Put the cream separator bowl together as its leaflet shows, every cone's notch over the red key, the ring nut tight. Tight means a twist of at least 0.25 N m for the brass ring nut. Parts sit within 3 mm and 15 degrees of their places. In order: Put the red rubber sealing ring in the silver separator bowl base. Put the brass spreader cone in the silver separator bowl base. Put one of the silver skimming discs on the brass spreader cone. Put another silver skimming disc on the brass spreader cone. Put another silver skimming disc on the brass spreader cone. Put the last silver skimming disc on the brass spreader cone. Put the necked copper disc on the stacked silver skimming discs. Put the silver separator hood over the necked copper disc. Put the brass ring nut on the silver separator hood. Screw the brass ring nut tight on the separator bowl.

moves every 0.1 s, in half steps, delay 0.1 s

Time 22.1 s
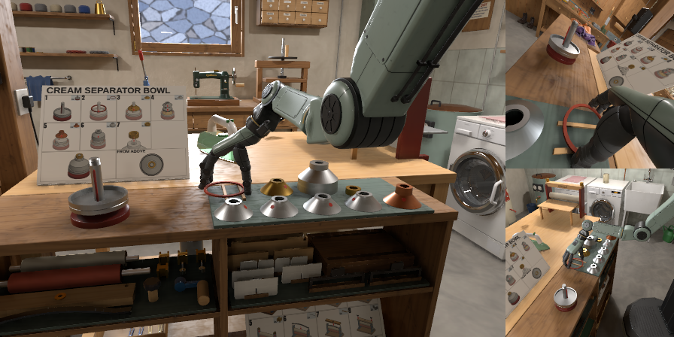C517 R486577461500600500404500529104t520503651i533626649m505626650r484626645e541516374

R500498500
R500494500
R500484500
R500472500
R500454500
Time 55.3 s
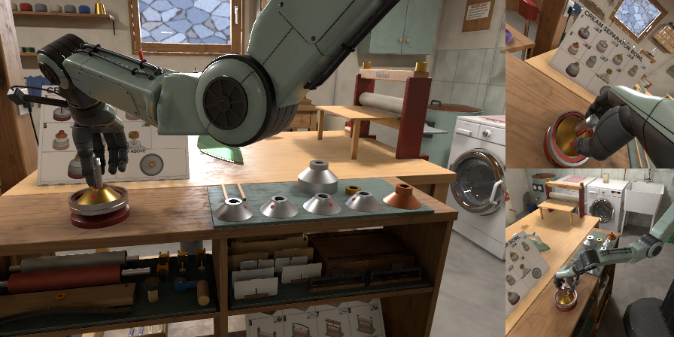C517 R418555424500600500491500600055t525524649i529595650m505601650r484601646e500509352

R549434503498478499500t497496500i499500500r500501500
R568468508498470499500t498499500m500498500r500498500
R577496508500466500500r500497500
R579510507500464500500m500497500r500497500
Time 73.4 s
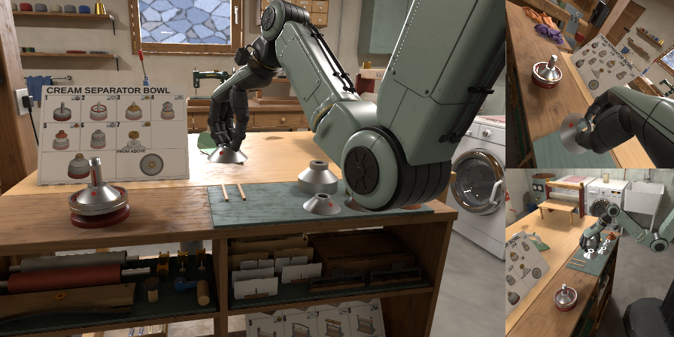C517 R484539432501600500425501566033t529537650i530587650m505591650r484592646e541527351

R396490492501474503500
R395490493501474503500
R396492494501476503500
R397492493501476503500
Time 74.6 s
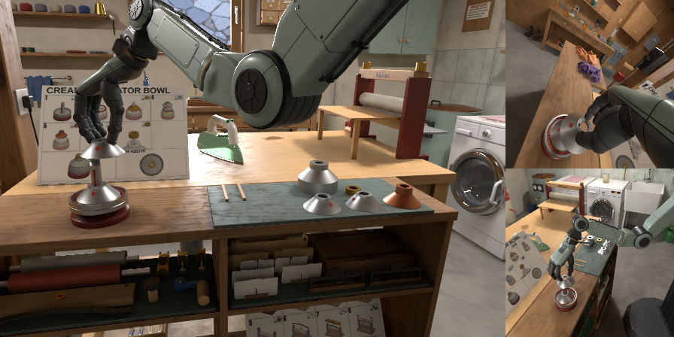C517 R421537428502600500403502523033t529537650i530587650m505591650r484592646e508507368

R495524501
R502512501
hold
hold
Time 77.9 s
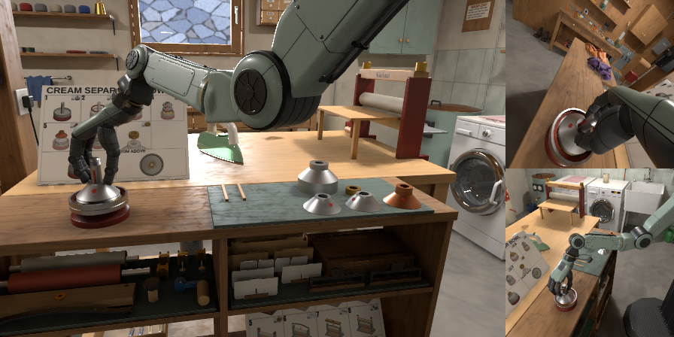C517 R418558428501600500401501516039t529534650i530590650m505594650r484595646e509508367

R513416501500502500500t493485499i498508500m500508500r500508500
R544428505500508500500t495491499i498504500m500504500r500504500
R577454508498512499500i499500500m500501500r500500499
R599482510498518499500m500498500r500498500
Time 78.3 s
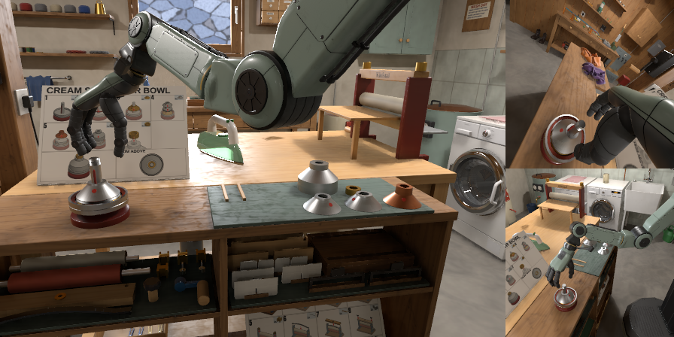C517 R424542428500600501402500520067t521516649i528601650m505605650r484605646e513511367

R608502510498522499500t499500500i500498500r500498500
R609512509498524499500t499500500i500497500m500497500r500498500
R608512510498524499500i500497500m500497500r500497500
R607512512499524497500m500497500r500497500
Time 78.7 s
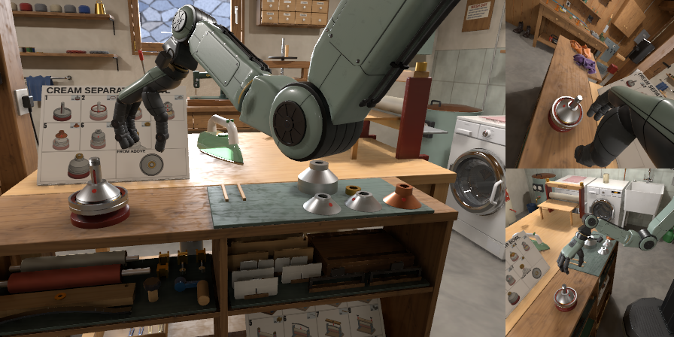C517 R448542430499600500407499536065t520516649i527598650m505602650r484603645e527520360

R608514510499526497500m500497500r500497500
R608514510498526499500m500497500r500497500
R608512510498524499500m500497500r500497500
R608512510499524497500
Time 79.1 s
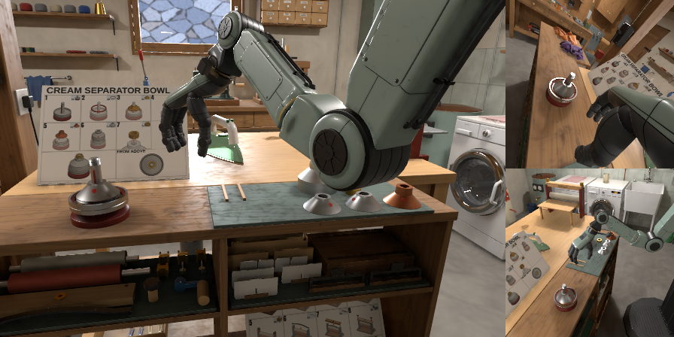C517 R471544432499600500415499553063t520516649i527597650m505598650r484599645e539526352

R608512510499524497500
R608512510499524497500
R609512511499526497500
R609512511499526497500
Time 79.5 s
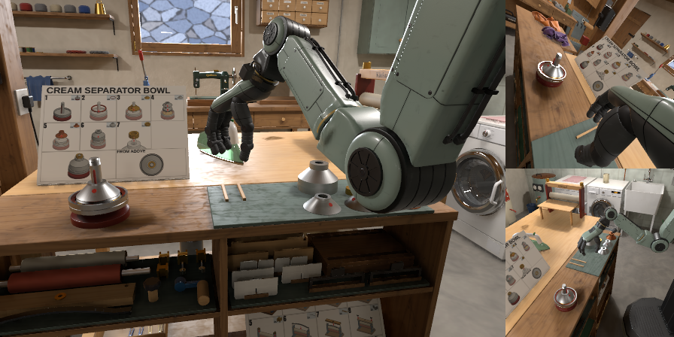C517 R495546434499600500427499568062t520516649i527597650m505597650r484597645e548530345

R608512510498524499500
R608512510498524499500
R608512510501524498500
R608514510501524498500
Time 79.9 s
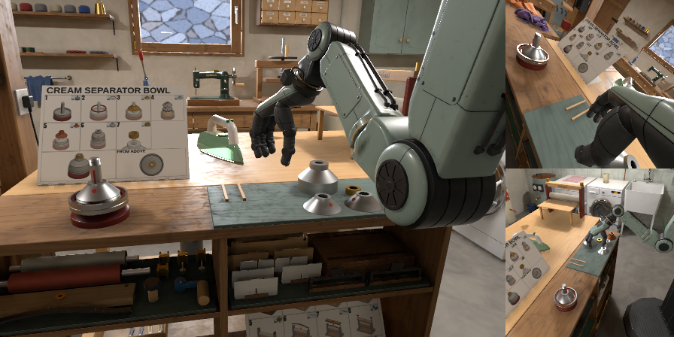C517 R516548436498600499439500579062t519516649i527597650m505597650r484597645e553531340

R605520511499524497500
R596536510499522497500
R581554508499516497500
R551562505499510497500
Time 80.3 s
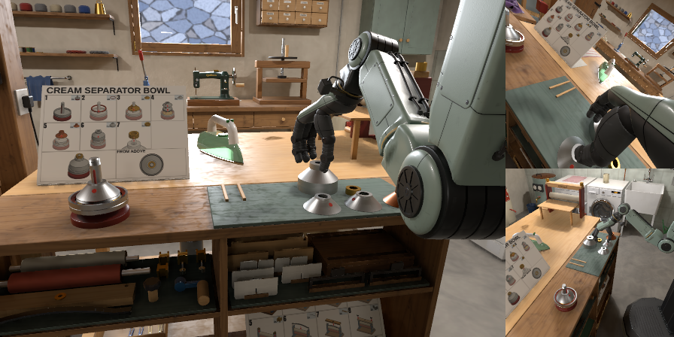C517 R538553438498600500454499589062t519516649i527597650m505597650r484597645e557532336

R522556502
R509534501
R503514499
hold
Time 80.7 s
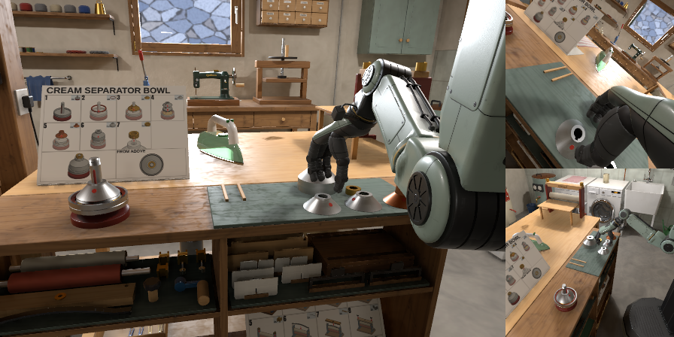C517 R546564439499600499458500591062t519516649i527597650m505597650r484597645e558533332

hold
hold
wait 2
R500512500t500503500i500496500m500496500r500497500
R499524502t500504500i500495500m500495500r500495500
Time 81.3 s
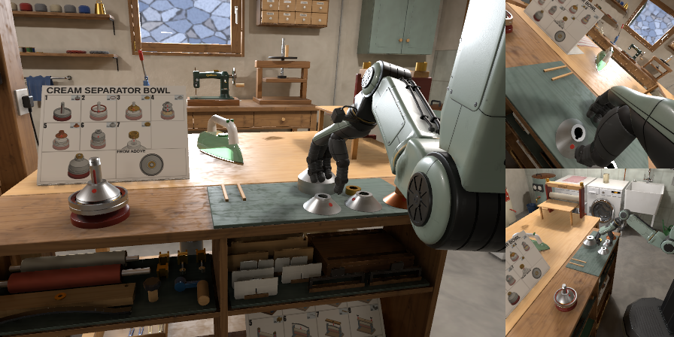C517 R546565439500600500458500591062t519516649i527597650m505597650r484597645e558533331

R499528502501498498500t500504500i500495500m500495500r500495500
R499528502t500501500i500499500m500499500
R498524499t500506499i500496499m500498499
R501516498t500502500i500499500m500499500
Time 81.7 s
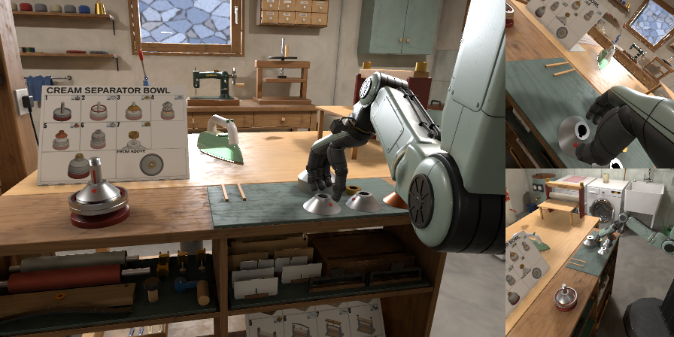C517 R546571439500600500457500590053t520519649i527592650m505592650r484592645e558533330

R501508498t500503500i500497500m500498500
Rt500499500i500501500m500500501
Rt500499500
Rm500501500
Rt508507501i500496501
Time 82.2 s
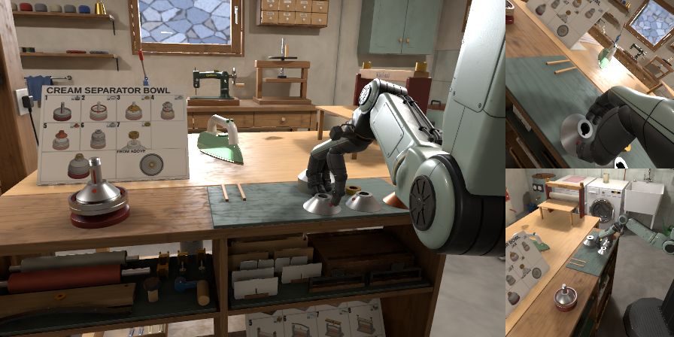C517 R546573439500600500457500590050t520522648i527591650m505591650r484592645e558533330

Rt506505502i502497501
Rt504510500i502492499
Rt502512499i501492499
Rt502514498i500492499
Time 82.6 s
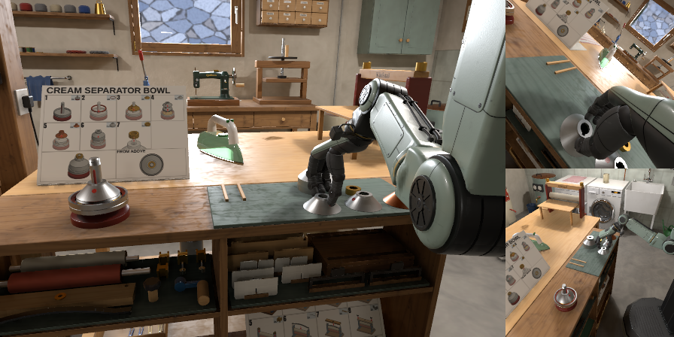C517 R546573439500600500457500590040t526529649i529585650m505591650r484592645e558533330

Rt503514498i500493499
Rt503514498
Rt503514497
Rt503514497
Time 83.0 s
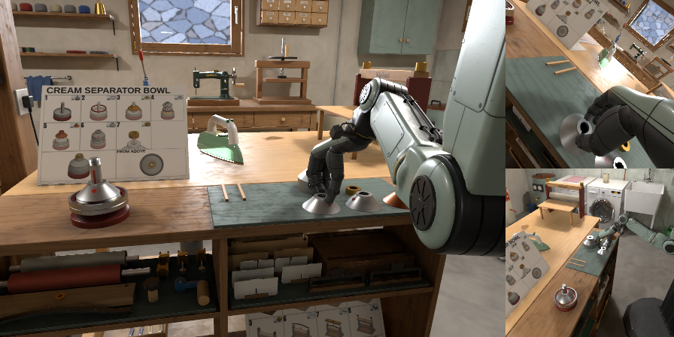C517 R546572439500600500457500590035t527535650i530586650m505591650r484592645e558533330

Rt503514497i499492498
hold
hold
hold
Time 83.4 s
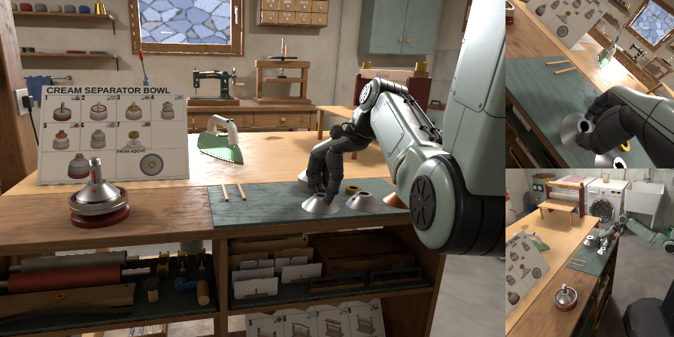C517 R546572439500600500457500590034t529536650i530587650m505591650r484592645e558533330

R500502500
hold
R499500502
R499498502
R500494500
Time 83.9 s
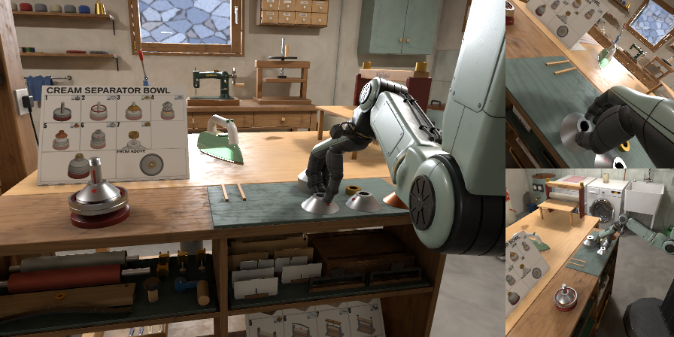C517 R546572439500600500457500590033t529537649i530588650m505591650r484592645e558533330

R500482500
R500470500
R500450500
R498432499500502500500
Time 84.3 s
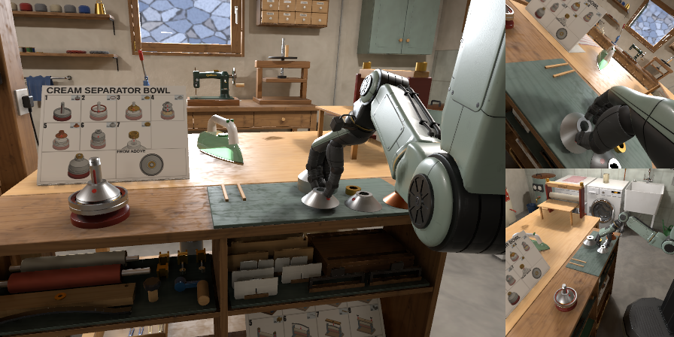C517 R546565439500600500457500590033t530537649i530588650m505591650r484592645e558533331

R489416498
R476408497500504500500
R451418497500506500500
R425436493497508501500
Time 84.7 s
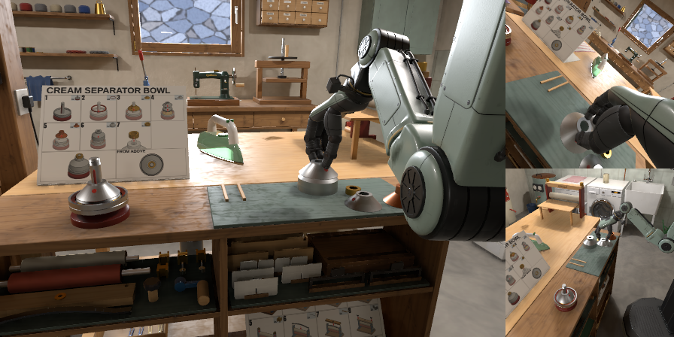C517 R542548438500600501459499591033t530537649i530588650m505591650r484592645e557532336

R407460489497508501500
R398480488500508500500
R396492487500508500500
R396492487502508501500
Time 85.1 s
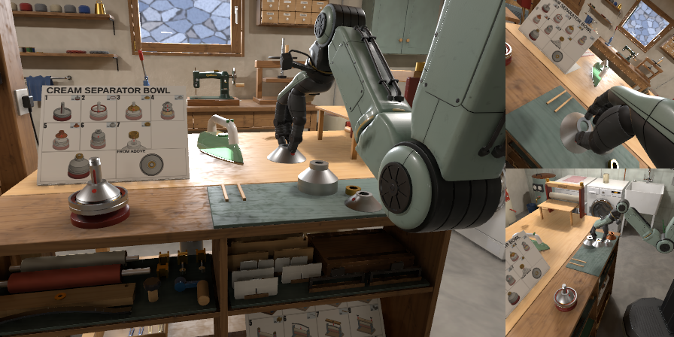C517 R521541436501600500465500594033t530537649i530588650m505591650r484592645e553531340

R396492487501508503500
R394494486499508502500
R396494487500508500500
R396494487500508500500
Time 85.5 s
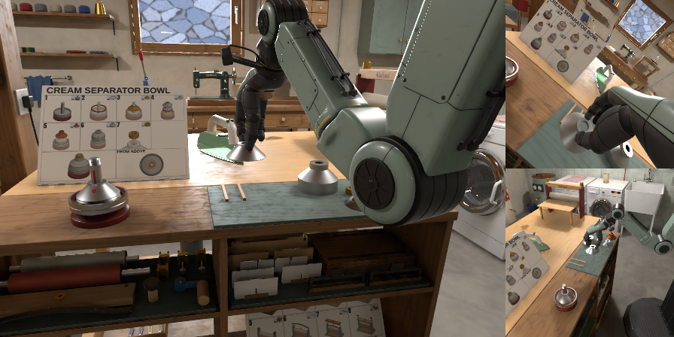C517 R498539433501600500472500596033t530537649i530588650m505591650r484592645e546530342

R396492487501508503500
R396492487501508503500
R396492487499508502500
R396494487500508500500
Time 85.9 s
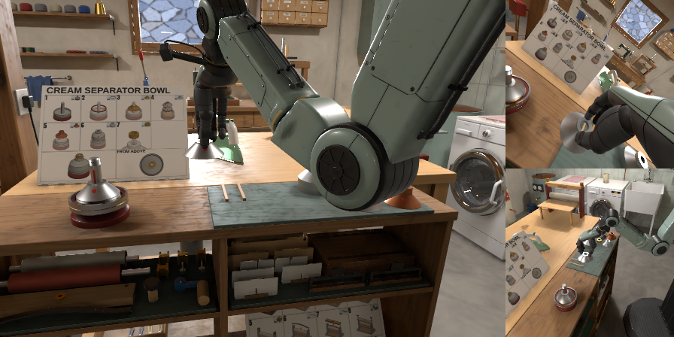C517 R474538431501600500478500598033t530537649i530588650m505591650r484592645e534527347

R396494487500508500500
R397492485501506503500
R394494486501506503500
R396496487500508500500
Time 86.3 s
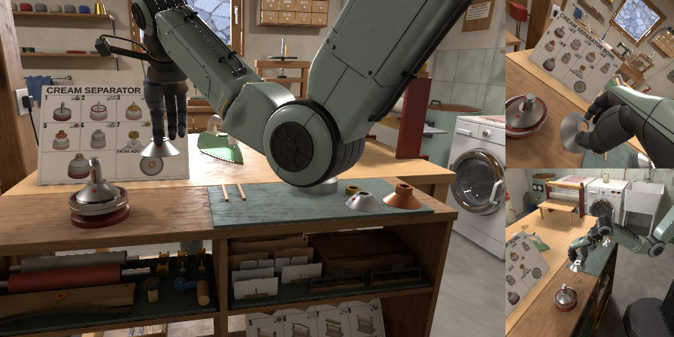C517 R451537428501600500484500599033t530537649i530588650m505591650r484592645e520521351

R396496487500508500500
R398498488501508503500
R408504487
R423512489502502501500
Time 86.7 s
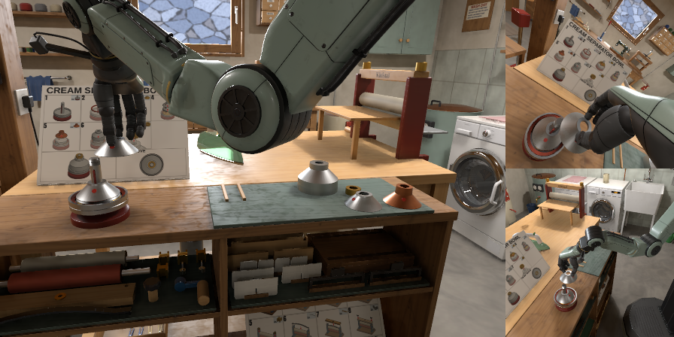C517 R428536426501600500491500600033t530537649i530588650m505591650r484592645e504512353

R452524495
R478532498
R496526500
R502512501
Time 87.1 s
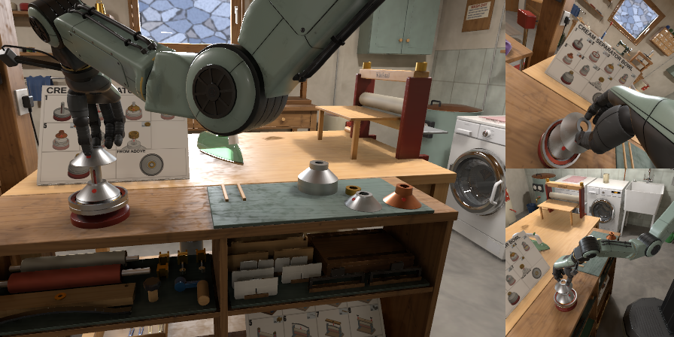C517 R418542424501600500491500600033t530537649i530588650m505591650r484592645e497507353

hold
hold
hold
R500502500
hold
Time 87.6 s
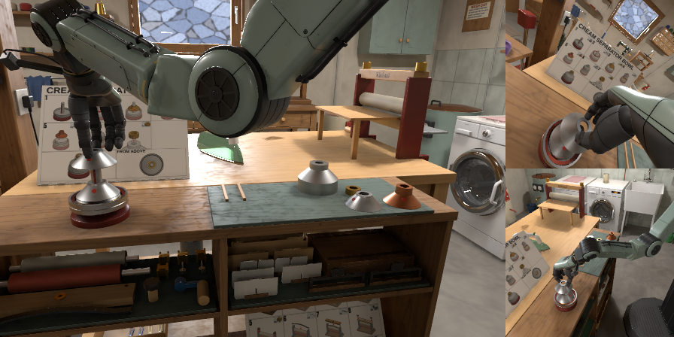C517 R418543425500600500491500600033t530537649i530588650m505591650r484592645e498507353

hold
hold
R501504498
R501510498
R501516498
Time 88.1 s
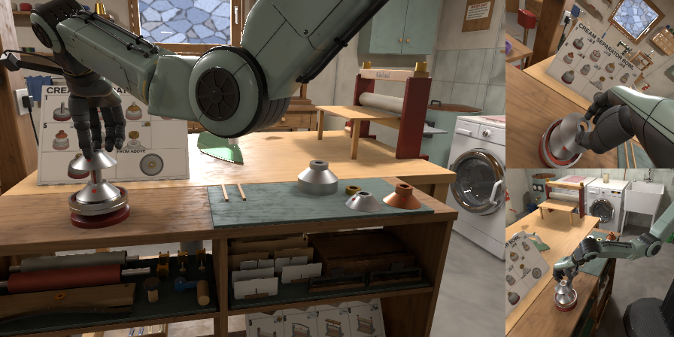C517 R418543424500600500491500600033t530537649i530588650m505591650r484592645e498507353

R501518498
R501520498
R500522500
R500526500
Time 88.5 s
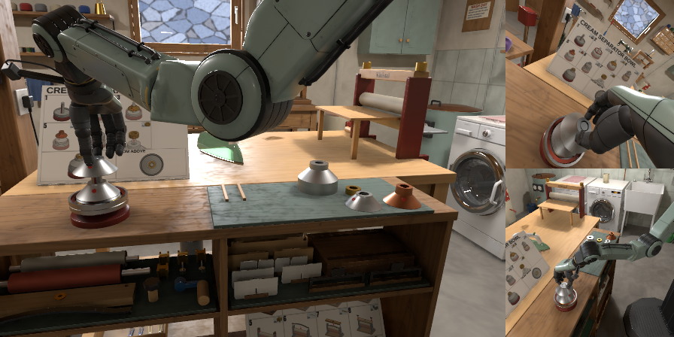C517 R419547424501600500491500600033t530537649i530588650m505591650r484592645e499508353

R500526500
R500524500
R500524500
R500526500
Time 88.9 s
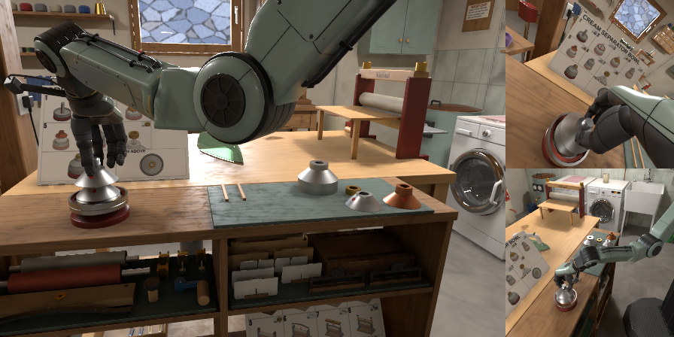C517 R418553424501600500491500600033t530537649i530588650m505591650r484592645e499509352

R500526500
R500518500
R500510500
hold
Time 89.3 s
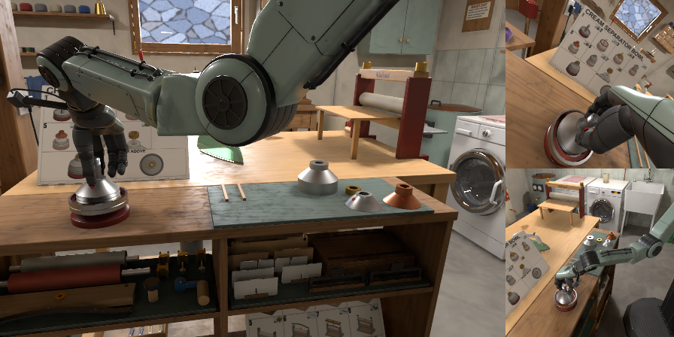C517 R418558424501600500491500600033t530537649i530588650m505591650r484592645e500510352

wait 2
Rt501506499i500495499
Rt500499500i500499500
Ri500501500m500501500r500501500
R500498500
Rt500499500i500501500m500502500r500502500
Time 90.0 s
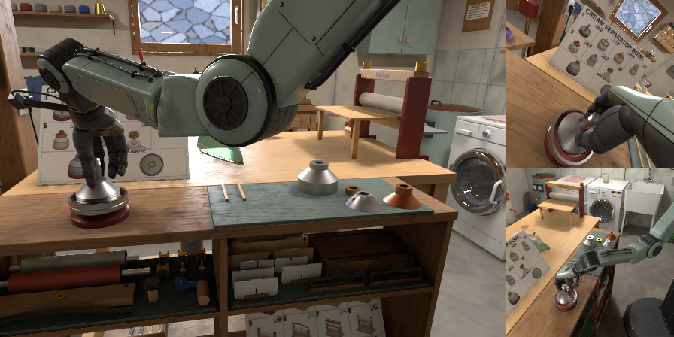C517 R418559424500600500491500600036t530536650i530589650m505592650r484592645e500510352

R500496500i500501500m500502500r500502500
R500482500t500495500i500505500m500505500r500505500
R503460499t495489500i499507500m500508500r500508500
R506432501t493483500i498509500m500510500r500510500
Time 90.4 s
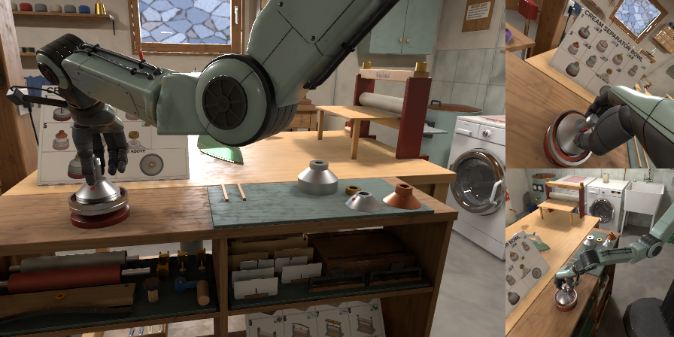C517 R418556424500600500491500600043t529532650i530592650m505596650r484596645e500509352

R517418503500502500500t493485499i498507500m500508500r500508500
R550434506t495491499i499503500m500503500r500504500
R583460512498502499500r500501500
R603486515498504499500t498499500i499498500m500498500r500498500
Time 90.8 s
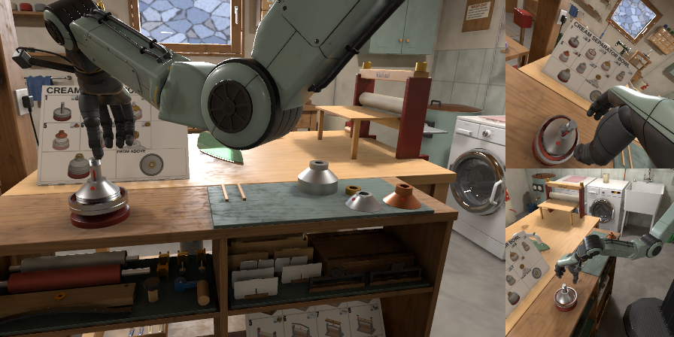C517 R429540425500600501492499600067t521516649i528600650m505604650r484605646e505513352

R607502515498504499500m500497500r500497500
R610512514498504499500t499500500i500497500r500497500
R607510515501506498500m500497500r500497500
R607510515499506497500m500497500
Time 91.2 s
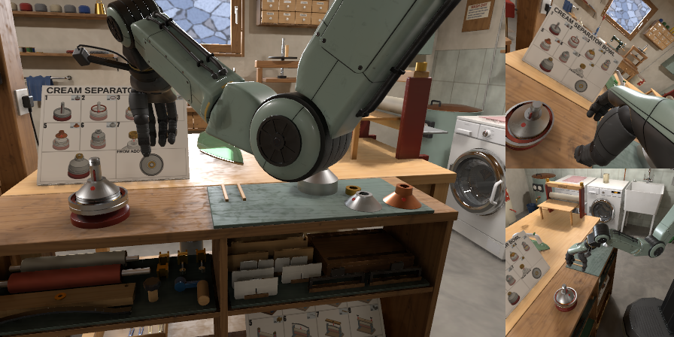C517 R450541428499600500495500600065t520515649i527597650m505602650r484602646e516519350

R608510513498506499500m500497500r500497500
R607510515m500497500r500497500
R607510515499504497500r500497500
R607510515499506497500
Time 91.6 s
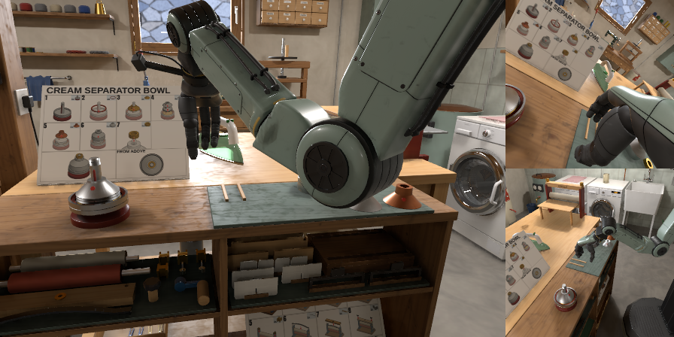C517 R477543431499600500499500600062t520516649i528597650m505598650r484598646e533527345

R606510514501506498500
R606510514501506498500
R607510512
R606508514500504500500
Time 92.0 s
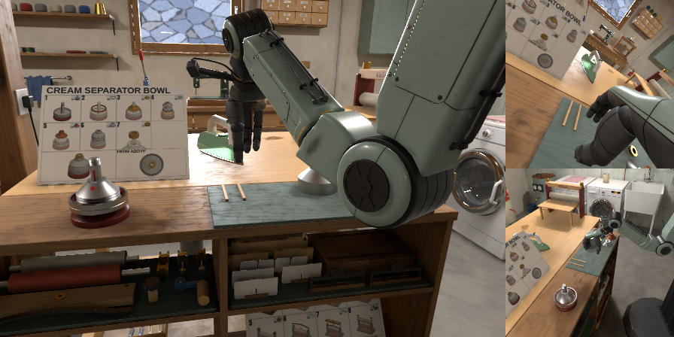C517 R497545434500600500502500600062t520516649i528597650m505597650r484598646e542530341

R606508514500506500500
R606510514499506497500
R606510514499506497500
R606508514501506498500
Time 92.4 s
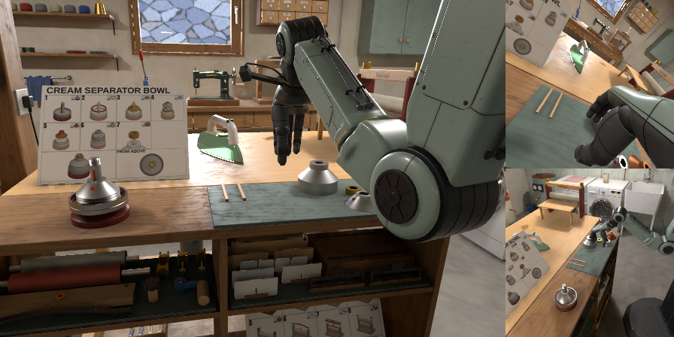C517 R524547437499600500507500600062t520516649i528597650m505597650r484597646e552532335

R606508514501506498500
R607510515
R607508515500504500500
R606510514500506500500
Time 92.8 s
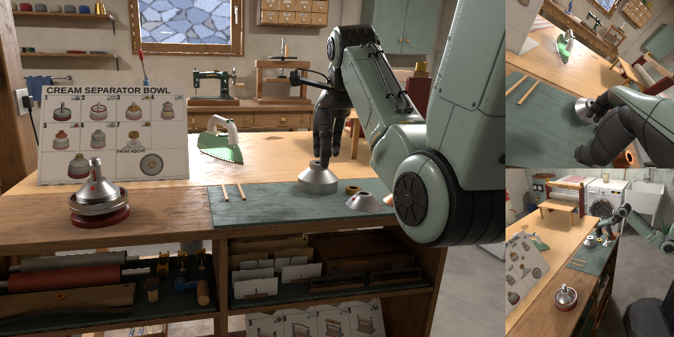C517 R545549439499600500509500600062t520516649i528597650m505597650r484597646e555532334

R604516513501506498500
R593534511
R578550509501504498500
R550558506
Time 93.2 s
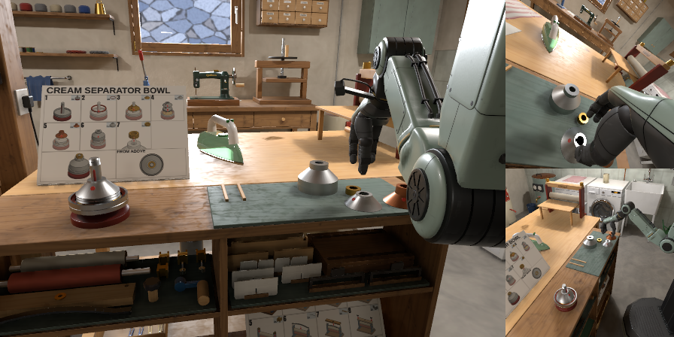C517 R567555442499600500512500599062t520516649i528597650m505597650r484597646e558532334

R521554503
R504534500
R498514499
R498504499
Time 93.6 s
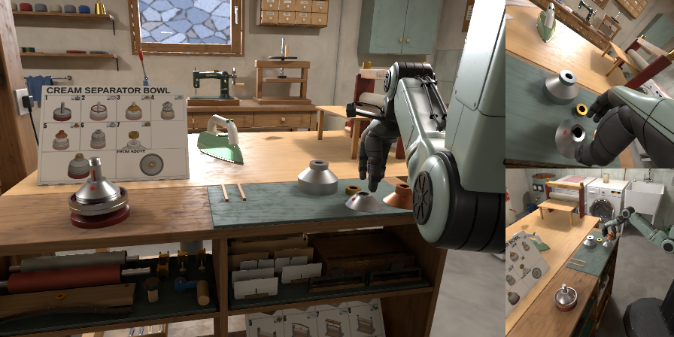C517 R572564442499600500513500599062t520516649i528597650m505597650r484597646e559533331

hold
hold
hold
hold
R499512502t500503500i500496500m500496500r500496500
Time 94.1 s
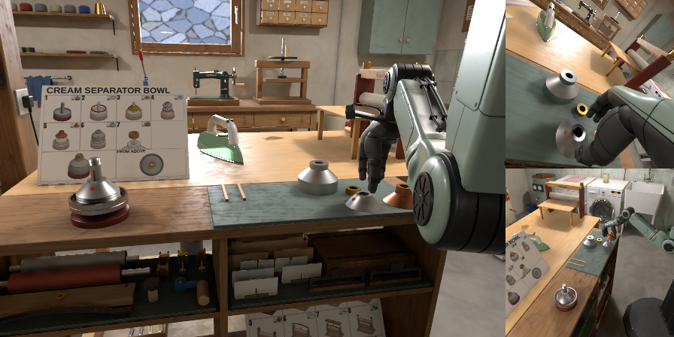C517 R572565442500600500514500599062t520516649i528597650m505597650r484597646e559533331

R499524502t500504500i500495500m500494500r500495500
R499530502t500504500i500495500r500495500
R500528500501498498500t500500499i500498500m500499500
R498524499t500505499i500496499m500498499
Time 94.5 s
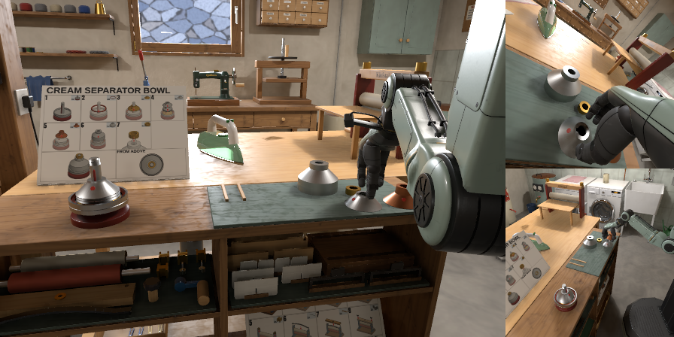C517 R572570443500600500513500599053t520519649i527591650m505592650r484592646e559533330

R498516499500500500500t500501500i500499500m500499500
R500508500i500499500m500499500
Rt499500500i500501500
Rt500501500
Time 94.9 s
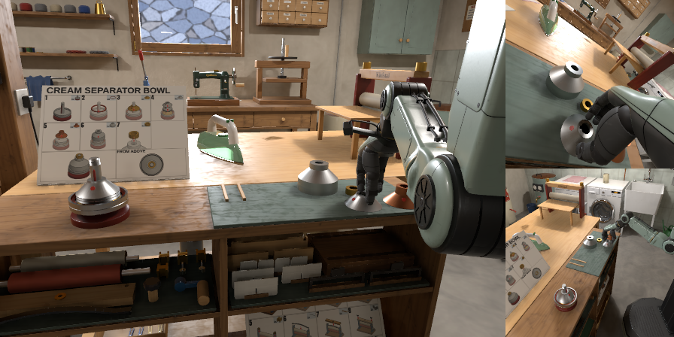C517 R572573443500600500513500599050t519521648i527590650m505591650r484592646e559533329

hold
Rt508508501i500496500
Rt506506502i501497501
Rt505510500i501492499
Rt502512499i501492499
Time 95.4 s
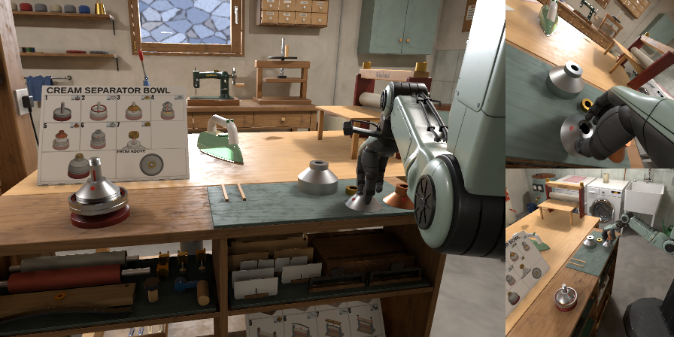C517 R572573443500600500513500599043t525527650i528588651m505591650r484592646e559533329

Rt502514498i501492499
R500502500t502514498i501492499
Rt503514498
Rt503514497
hold
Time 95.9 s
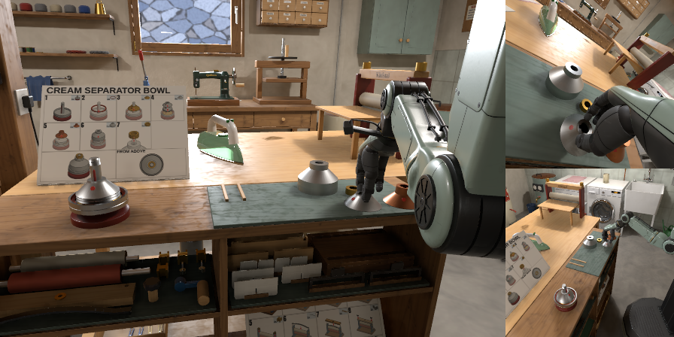C517 R572572443500600500513500599035t527534650i530585650m505591650r484592646e559533329

Rt503514497
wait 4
R500504500
R500502500
hold
R500500500
